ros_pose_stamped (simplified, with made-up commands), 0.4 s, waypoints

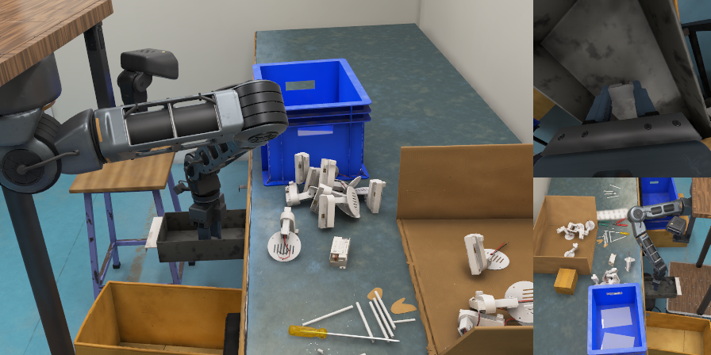R 503 366 16, 0 0 -100, 27 96 0, 39. Camera 867 -854 881, -15 87 -48, 99 14 -5
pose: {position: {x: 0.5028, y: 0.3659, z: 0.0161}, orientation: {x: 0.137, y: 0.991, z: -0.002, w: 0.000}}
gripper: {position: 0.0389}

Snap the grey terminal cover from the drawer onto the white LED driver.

pose: {position: {x: 0.5648, y: 0.3747, z: 0.1537}, orientation: {x: 0.277, y: 0.958, z: 0.063, w: 0.041}}
gripper: {position: 0.0290}
